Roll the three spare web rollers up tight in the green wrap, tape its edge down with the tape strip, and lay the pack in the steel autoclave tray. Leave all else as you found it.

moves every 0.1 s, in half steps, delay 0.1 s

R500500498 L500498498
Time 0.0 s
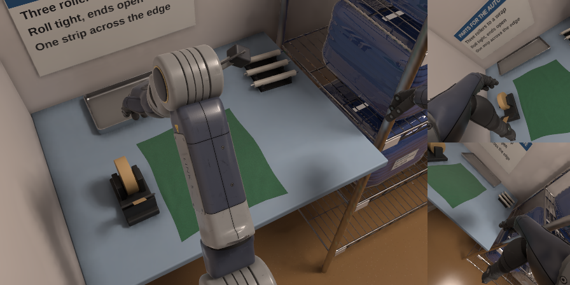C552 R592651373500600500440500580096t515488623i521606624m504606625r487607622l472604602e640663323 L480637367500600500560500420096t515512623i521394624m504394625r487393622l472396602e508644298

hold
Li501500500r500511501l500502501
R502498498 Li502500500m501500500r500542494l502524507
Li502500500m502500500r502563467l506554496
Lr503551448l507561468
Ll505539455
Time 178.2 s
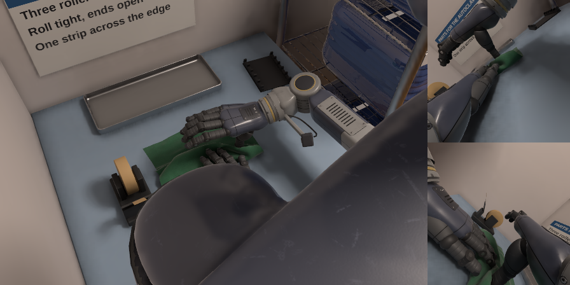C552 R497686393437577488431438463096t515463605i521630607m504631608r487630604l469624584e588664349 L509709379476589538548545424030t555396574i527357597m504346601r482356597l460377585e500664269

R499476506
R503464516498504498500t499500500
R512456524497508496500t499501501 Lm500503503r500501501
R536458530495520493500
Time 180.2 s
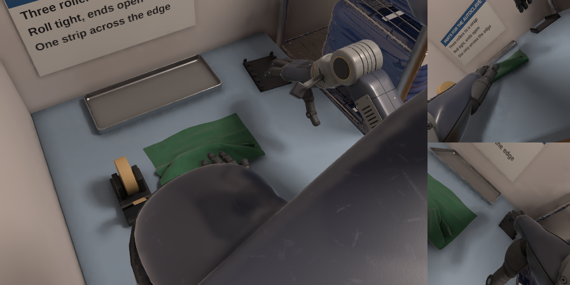C552 R541676418496600506445493583096t515463606i521630607m504631608r487630604l469624584e593666338 L510703373476590537548544424029t555396574i527357597m504347602r482355598l460377585e500662262

hold
L495506495500512500500
L490514491500522500500
L493526493
L494530501502504500500
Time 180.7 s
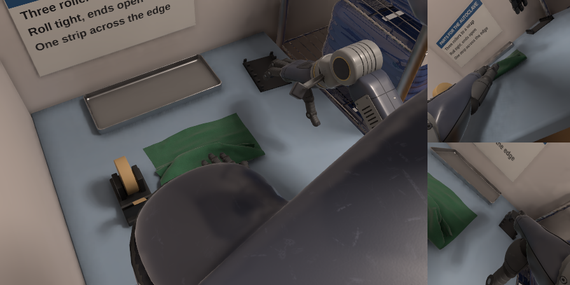C552 R541676418496600506444493583096t515463606i521630607m504631608r487630604l469624584e593666338 L509705372480590539540544420029t555396574i527357597m504347602r482355598l460377585e500661258

L491520518
L487506529
L483502533
L483500533
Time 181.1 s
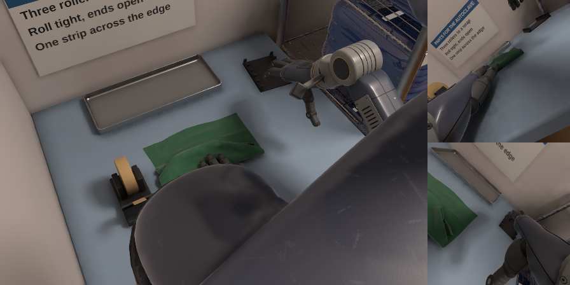C552 R541676418496600506444493583096t515463606i521630607m504631608r487630604l469624584e593666338 L506709377480589540540545420030t555396574i527357597m504346601r482355597l460377585e500662262

L483500531
L485498529
L491482518
L500468498
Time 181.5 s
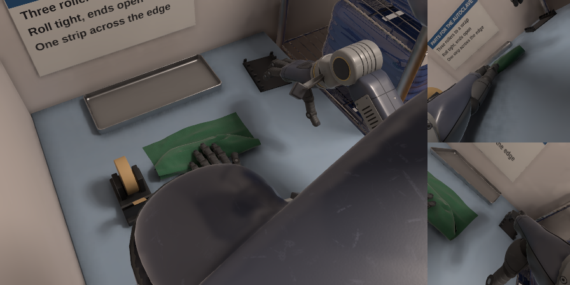C552 R541676418496600506444493583096t515463606i521630607m504631608r487630604l469624584e593666338 L503708383480590540540544420030t555396574i527357597m504346601r482355597l460377585e501664267

L513472471
L523484454
L516492465
hold
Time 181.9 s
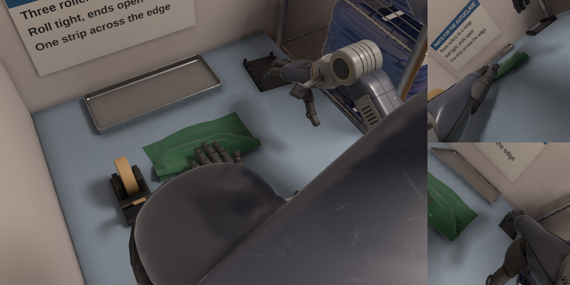C552 R541676418496600505444493583096t515463606i521630607m504631608r487630604l469624584e593666338 L505703378480590540540544420029t555396574i527357597m504347602r482355597l460377585e501662262

hold
L500500500
hold
Rt500502503i501497503m500499501r500499501
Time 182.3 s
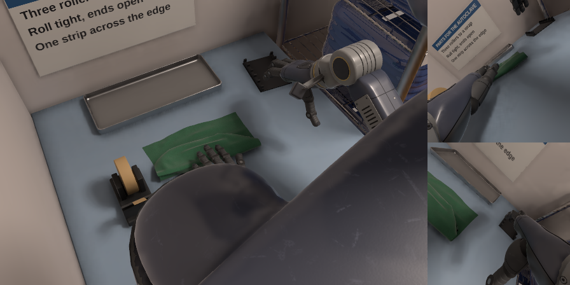C552 R541676419496600505444493583096t515463606i521630607m504631608r487630604l469624584e593666338 L506703377480590540540544420029t555396574i527357597m504347602r482355597l460377585e500662261

Rt503508509i502490510m501493507r500481508l500495506
Rt500516514i502485513m501486512r500434503l504459521
Rt500519513i502481513m502485512r502419477l508425506
Rt499516508m501484510r503437453l509425470
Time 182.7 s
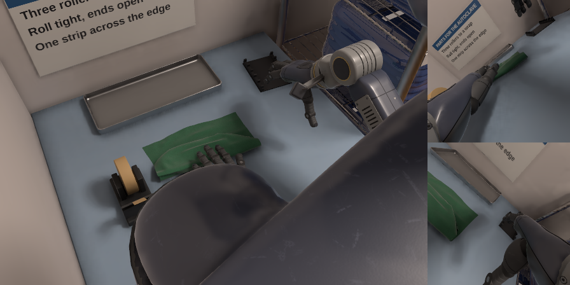C552 R541676418496600506444493583096t516475617i523619618m505621617r487584613l472599603e593666338 L506703377480590540540544420029t555396574i527357597m504347602r482355597l460377585e500662261

Ri501490504m501488506l505458457
Rl502489472
Ri500498501r500498496
Rr500499498l501500498
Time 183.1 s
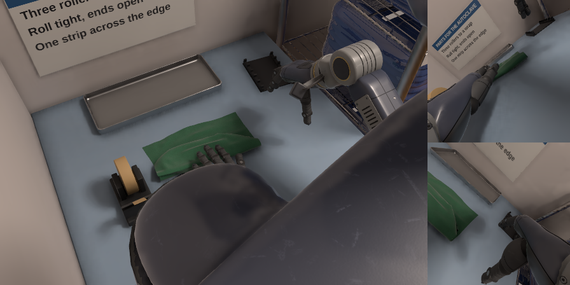C552 R541676418496600506444493583096t516487623i524606624m506607625r490541568l478539564e593666338 L506703377480590540540544420029t555396574i527357597m504347602r482355597l460377585e500662261

Rr500500499l501500498
R498498498500498500500t499509502i500493501m500496500l500501496
R479500495500486500500t499518502i500488501m500487500
R459502495500474498500t500517501i500487500m500487500l500500498
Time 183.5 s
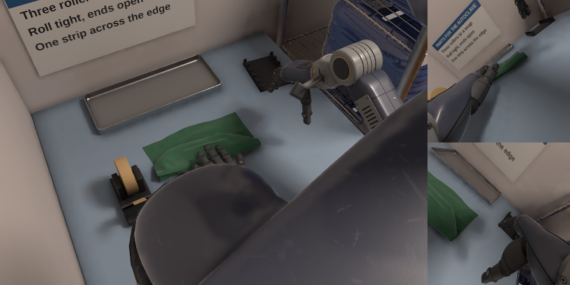C552 R541676418496600505444493583096t515489623i524604625m506606625r490540566l479539561e593666338 L506703377480590540540544420029t555396574i527357597m504347602r482355597l460377585e500662261

R448504495502470498500t500512500i500488500m500487500
R446502495502468498500t500512500i500488500m500488500
R446502493500466498500t500508500i500487500m500488500
R446502493500468498500t500508500i500489500m500488500
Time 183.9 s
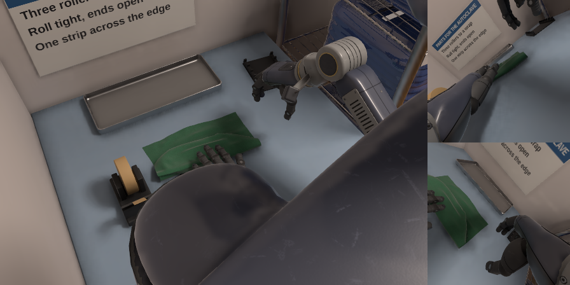C552 R529677417497600505425494566060t515510624i524585625m506587625r490540566l479539560e590665345 L506703377480590540540544420029t555396574i527357597m504347602r482355597l460377585e500662261

R448504493502468498500i500495500m500495500
R448504493502468498500t500503500i500497500m500495500
R450504490502468498500t500498500i500499500m500500501
R451506488502468498500t500503500i500497500m500497500r500500499
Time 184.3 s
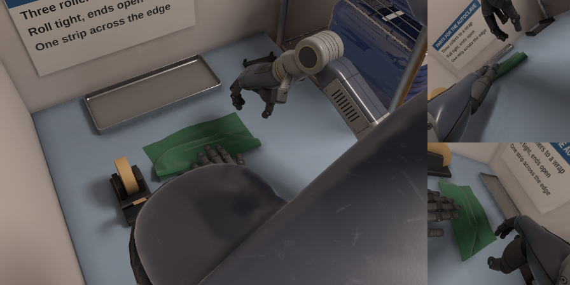C552 R517678416498600505411496545046t515516624i524577625m506578625r490540566l479539560e585663352 L506703377480590540540544420029t555396574i527357597m504347602r482355597l460377585e500662261

R453510486502468500500t500502500i500499500r501500500
R457510485500468500500t500504500i500499500r500500499
R459510485502468500500t500501500i500501500r500500501 L497500505
R457512483502470500500 L493502509
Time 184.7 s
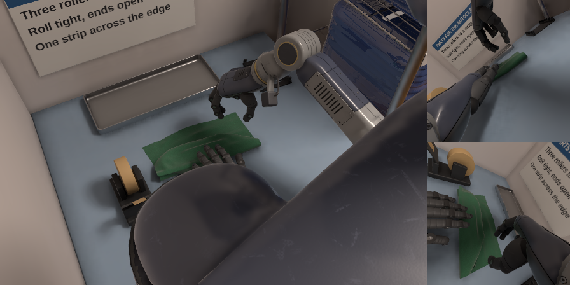C552 R508680413498600505403497525043t515518624i524575625m506576625r490540566l479539559e583661356 L506703377480590540540544420029t555396574i527357597m504347602r482355597l460377585e500662261

R457514483502470500500 L490504512
R459512483502468500500 L490504514
R459512483502468500500
R459512483502470500500
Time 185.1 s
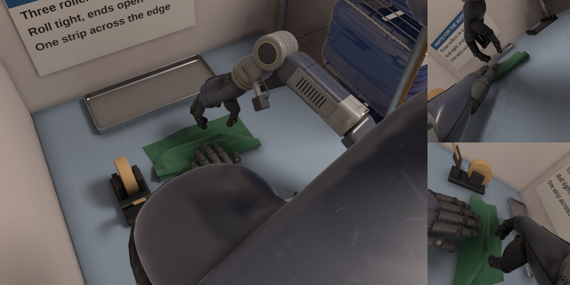C552 R498683410498600506400498500043t515518624i524576625m506576625r490540566l479539559e578658361 L504704380480590540540544420029t555396574i527357597m504347602r482355597l460377585e501662263

R460512480502470500500
R462512482502470500500
R476506488500480500500
R491500495
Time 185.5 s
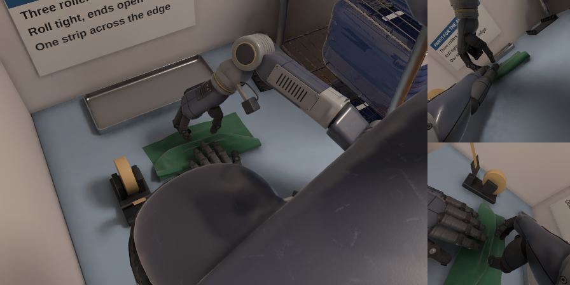C552 R489686406497600507403499477043t515518624i524576625m506576625r490540566l479539559e573655366 L504704380480590540540544420029t555396574i527357597m504347602r482355597l460377585e501663263

hold
hold
hold
hold
R500516502500506502500 L498510502
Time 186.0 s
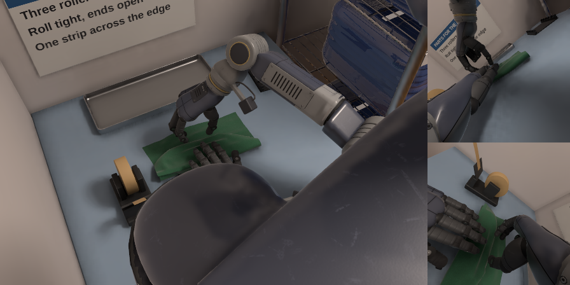C552 R488686406497600506403499474043t515518624i524576625m506576625r490540566l479539559e572654367 L504704380480590540540544420029t555396574i527357597m504347602r482355597l460377585e501663263

R501532504501510504500 L496520503
R502534502 L496520503
R502526500 L498516502
R502512500500502500500
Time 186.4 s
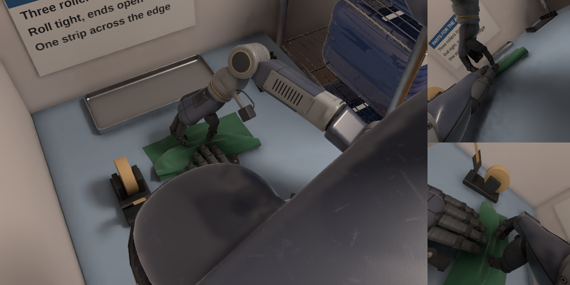C552 R488692407496600506402497478043t515518624i524576625m506576625r490540566l479539559e573655365 L503707381480590540540544420029t555396574i527357597m504347602r482355597l460377585e501663264

R502504498 L500502500
hold
hold
hold
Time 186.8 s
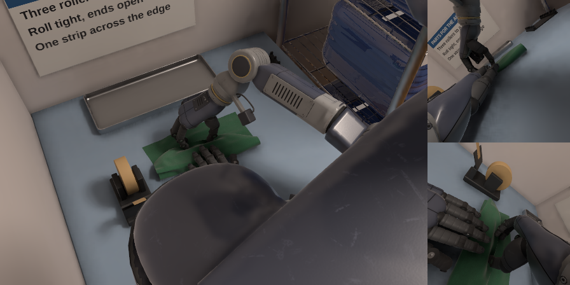C552 R488694407496600506402497479043t515518624i524576625m506576625r490540566l479539559e573655364 L503709381480590540540544420029t555396574i527356596m504347602r482355597l460377585e501663264

R500506500
R500510500
R502508500 L499500504
R502506500 L494500511
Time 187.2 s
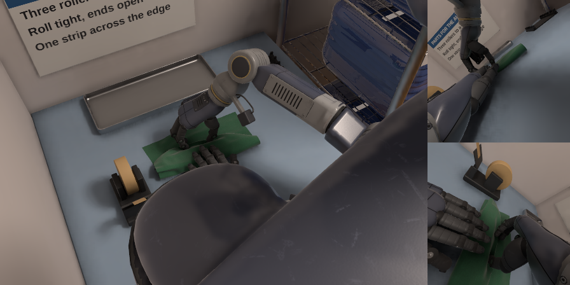C552 R488694407496600506402497479043t515518624i524576625m506576625r490540566l479539559e573655365 L503709381480590540540545420029t555396574i527356596m504347602r482355597l460377585e501663264

R502498502496500501500 L496500511
R501490504492500499500 L499502504
R498490511489500498500
R496496513489500498500
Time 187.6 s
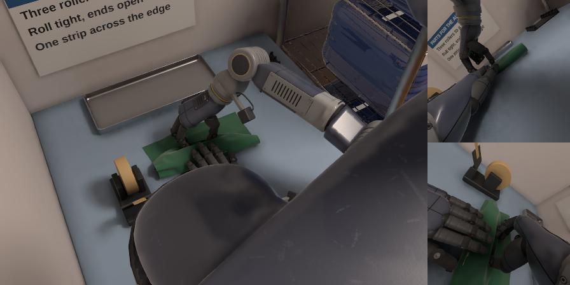C552 R488693408497600502402497479043t515518624i524576625m506576625r490540566l479539559e572654367 L502709383480589540540545420030t555396574i527356596m504346601r482355597l460377585e501663266

R499506508492500499500 Li500501502r500501501
R500514502
R502510500 L497500507
L492500515m500501502
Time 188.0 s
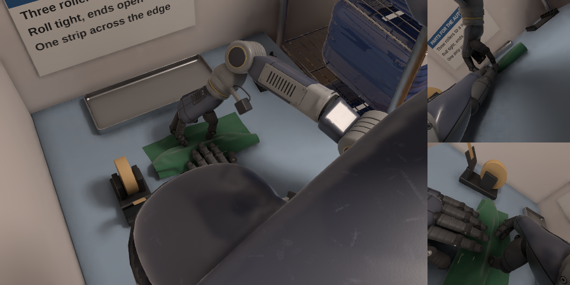C552 R487694409497600497402497480043t516518624i524576625m506576625r490540566l479539559e570652369 L502709383480589540540545420030t555396574i527356596m504346601r482355597l460377585e501663266

R502508498 L490500522i500501501
L491500520i500500499m500501501
L494500511m500504504
Lm500505505
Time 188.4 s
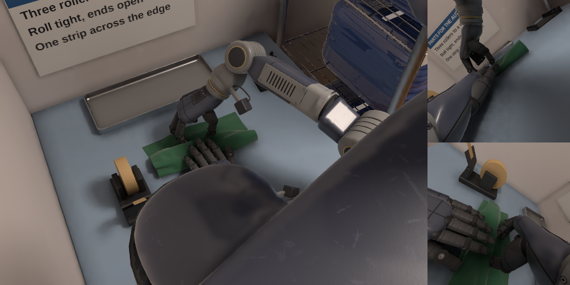C552 R487694409498600498402497480043t515518624i524576625m506576625r490540566l479539559e570652369 L500709387480589540540545420030t555396574i527356597m504346602r482356598l460377585e501664269

Rt499500500 Lm500501500
Lm500500498
Lm500499497
Lm500499497
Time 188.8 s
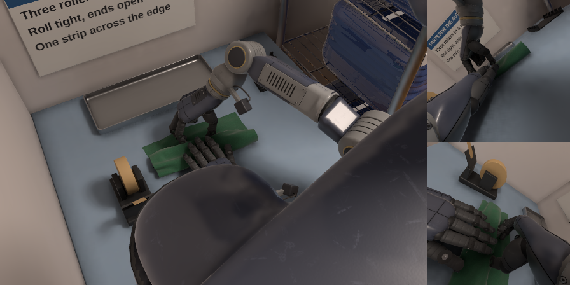C552 R487694409498600498402497480043t515518624i524576625m506576625r490540566l479539559e570652369 L500708387480589541540545420029t555396574i527357597m505348604r482356598l460377585e501664269

Lm499500497
L502500498
L503486495m499503500
L504470489m500500499
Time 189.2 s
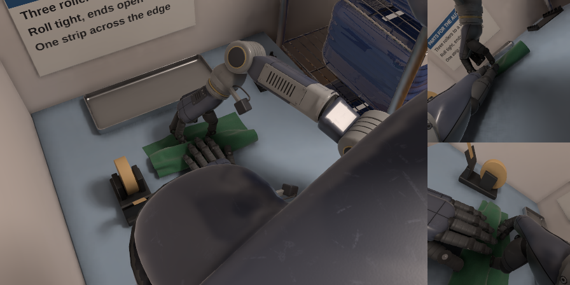C552 R487694409498600498402497480043t515518624i524576625m506576625r490540566l479539559e570652369 L500708387480590540540545420029t555396574i527357596m504348602r482356598l460377585e501664269

R505506491500496500500t499500501 L510472476m500498500
R508506486500494500500 L518484464
R509504482 L521492456
R511506480500498502500 L521494454
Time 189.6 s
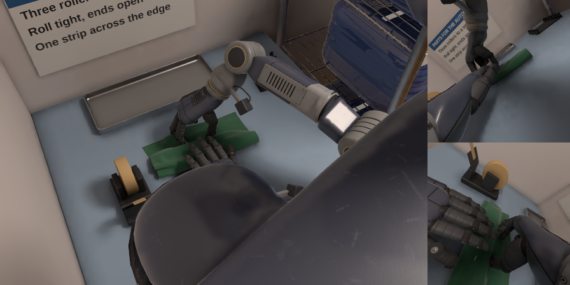C552 R487694408498600498403498478042t513519625i524576625m506576625r490540566l479539559e570652369 L502704382480590540540544420030t555396574i527357596m504346601r482356598l460377585e501663265

R512506478t502499500 L521494456
R512506478498498500500t503498500 L519494458
R511506480 L512496474
R509506482500498500500t504498500 L505498491
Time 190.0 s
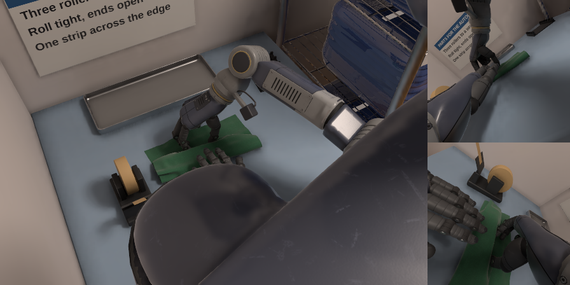C552 R489694405497600498403497476042t513519625i524576625m506576625r490540566l479539559e573655366 L506702373480590540540544420030t555396574i527357596m504346602r482356598l460377585e500660257

R508506486
hold
hold
Rt503499500
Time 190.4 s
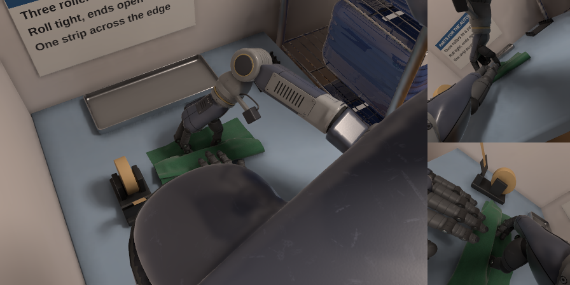C552 R490694403497600498403497476043t515518624i524576625m506576625r490540566l479539559e574656364 L507702372480590540540544420030t555396574i527357596m504346602r482356598l460377585e500660256

hold
hold
hold
hold
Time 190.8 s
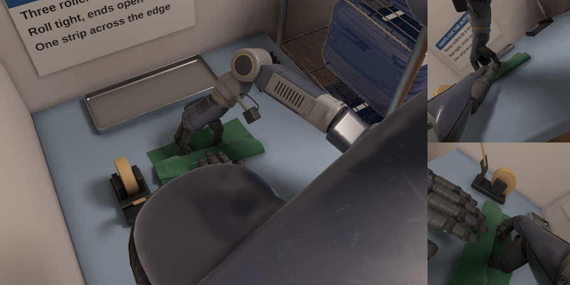C552 R490694403497600498403497476043t515518624i524576625m506576625r490540566l479539559e574656364 L507702372480590540540544420030t555396574i527357596m504346602r482356598l460377585e500660256

hold
Rt502499501
hold
R504502497
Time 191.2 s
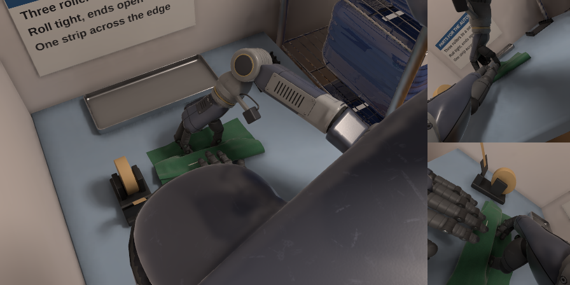C552 R490694403497600498403497476043t515518624i524576625m506576625r490540566l479539559e574656364 L507702372480590540540544420030t555396574i527357596m504346602r482356598l460377585e500660256

R502494500
R500488502500504500500t501499500
R497490509
R495500509500504500500t498501499 L501500496
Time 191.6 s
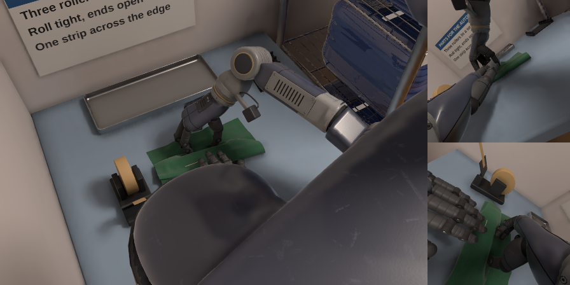C552 R490693403498600498403497477044t517517625i524576625m506576625r490540566l479539559e574655365 L507702372480590540540544420030t555396574i527357596m504346602r482356598l460377585e500660256

R497510505 L505500493
R502514498 L507500491
R506508489500498500500 L506500489
R509504482 L504502489
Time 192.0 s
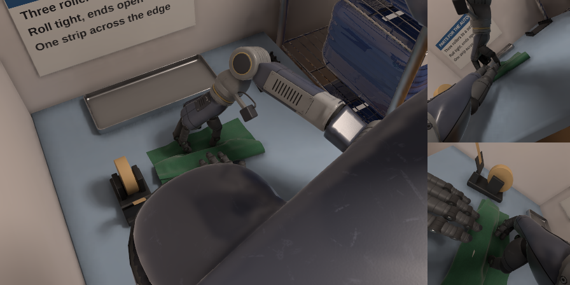C552 R489695404498600498402497478043t515518624i524576625m506576625r490540566l479539559e573655365 L507702371480590540540544420030t555396574i527357596m504346602r482356598l460377585e500660255

R509504480500496500500t501499501 L505502491
R509504480 L505502491
R511504480498496500500 L506500489
R511506480498496500500 L507500491
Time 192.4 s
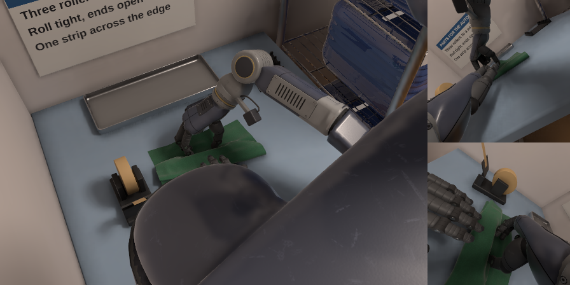C552 R491694401498600498403497476042t514518624i524576625m506576625r490540566l479539559e575657363 L508703369480590540540544420030t555396574i527357596m504346602r482356598l460377585e500659254

R511506480500496500500t502499500 L503500495
R511506480t503499500
hold
hold
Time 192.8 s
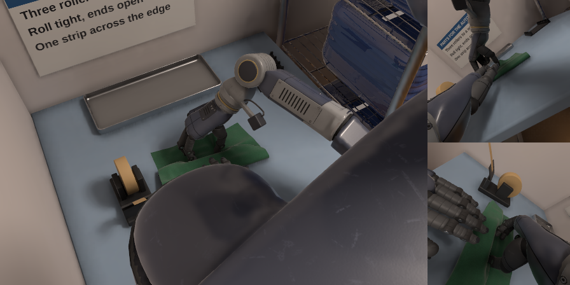C552 R493695398498600499404497474042t514518624i524576625m506576625r490540566l479539559e576658361 L509703368480590540540544420030t555396574i527357596m504346602r482356598l460377585e500659253

Rt503499501
hold
hold
Rt503498500
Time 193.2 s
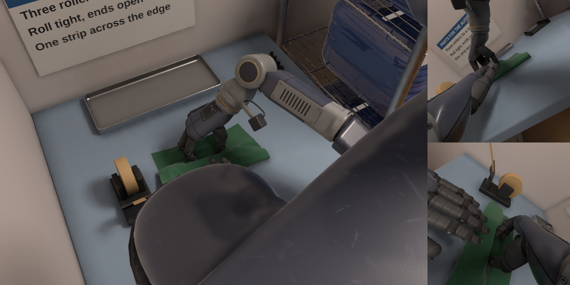C552 R493694398498600499404498474042t514518625i524576625m506576625r490540566l479539559e576658361 L509703368480590540540544420030t555396574i527357596m504346602r482356598l460377585e500659253

hold
hold
hold
hold
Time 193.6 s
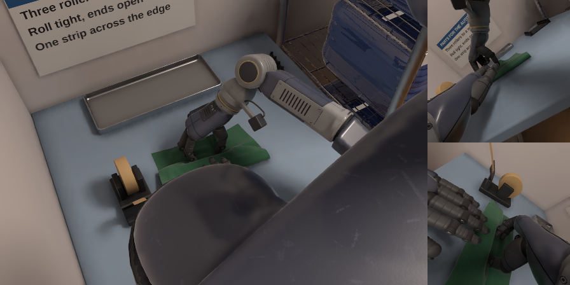C552 R493694398498600499404498474043t515518624i524576625m506576625r490540566l479539559e576658361 L509703368480590540540544420030t555396574i527357596m504346602r482356598l460377585e500659253

hold
hold
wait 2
Rt502499501
hold
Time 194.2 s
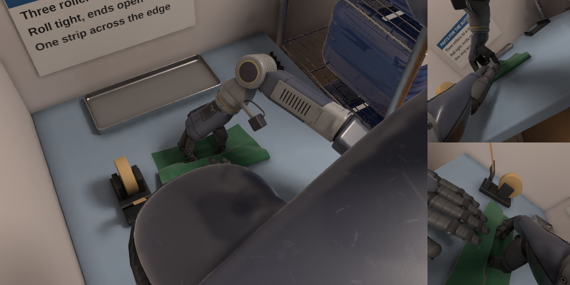C552 R493695398498600498404498474043t515518624i524576625m506576625r490540566l479539559e576658361 L509703368480590540540544420030t555396574i527357596m504346602r482356598l460377585e500659253

hold
hold
hold
L498510511
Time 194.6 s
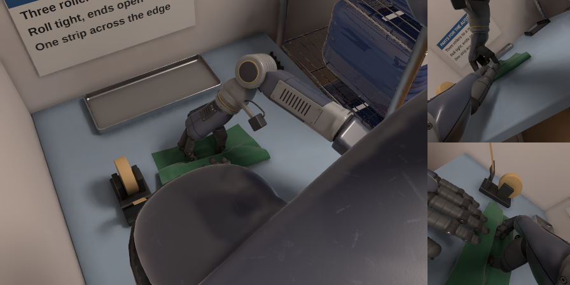C552 R493694398498600499404498474043t515518625i524576625m506576625r490540566l479539559e576658361 L509703368480590540540544420030t555396574i527357596m504346602r482356598l460377585e500659253

Rt502498500 L494522523
L493526519
R504504497 L497524509
R502490500 L500514500
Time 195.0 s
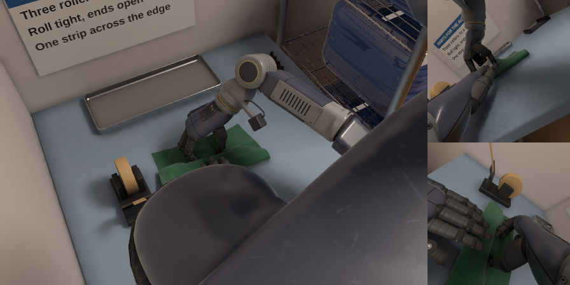C552 R493694398498600499404498474043t515518625i524576625m506576625r490540566l479539559e576658361 L508707371480590540540544420030t555396574i527357596m504346602r482356598l460377585e500660257

R501472508498502500500t501500500
R504452526500512502500t499506499i500498500m500498500r500500499l500500499
R513444540502522502500t499508499i500497500m500497500r500500497l501500497 L500500500
R537452536502532502500t498503500r500500499l501500500 L495500509
